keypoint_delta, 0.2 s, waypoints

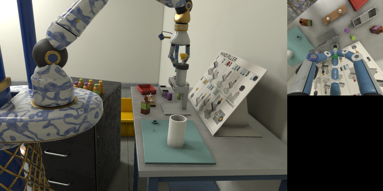R 167 222 1033, 0 100 1, 82 -1 57, 9, tips 0 -12 146, 12 7 146, -10 6 146. Base. Camera 1234, 2 35 94, 100 -5 0

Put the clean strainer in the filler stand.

R500506499507501504493501495t500509495i489493493m511494493 B500500500
